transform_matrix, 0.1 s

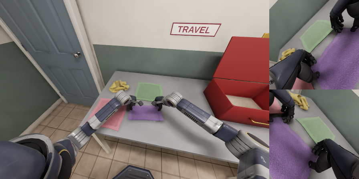R 565 -76 823, -4 -1 -100, 92 38 -4, 30, tips 15 25 124, 21 69 125, 4 69 126, -13 70 122, -28 72 109. L 535 119 823, -3 0 -100, -99 15 3, 30, tips 15 -25 124, 21 -69 125, 4 -69 125, -12 -70 122, -28 -72 109. Base. Head 12 43. Camera 116 17 1406, 72 15 -68, 20 -98 0
right matrix: -0.381 0.924 -0.035 0.565 0.924 0.381 -0.015 -0.076 0.000 -0.038 -0.999 0.823; gripper: 0.030; thumb: 0.015 0.025 0.124; index: 0.021 0.069 0.125; middle: 0.004 0.069 0.126; ring: -0.013 0.070 0.122; little: -0.028 0.072 0.109
left matrix: -0.152 -0.988 -0.029 0.535 -0.988 0.152 0.001 0.119 0.003 0.029 -1.000 0.823; gripper: 0.030; thumb: 0.015 -0.025 0.124; index: 0.021 -0.069 0.125; middle: 0.004 -0.069 0.125; ring: -0.012 -0.070 0.122; little: -0.028 -0.072 0.109
base: 0.000 0.000 0.000
head: 0.202 0.744

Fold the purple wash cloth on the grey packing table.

right matrix: -0.381 0.924 -0.035 0.565 0.924 0.381 -0.015 -0.076 0.000 -0.038 -0.999 0.821; thumb: 0.015 0.024 0.124; little: -0.028 0.072 0.110
left matrix: -0.152 -0.988 -0.029 0.534 -0.988 0.152 0.001 0.119 0.003 0.029 -1.000 0.822; gripper: 0.029; thumb: 0.015 -0.024 0.124
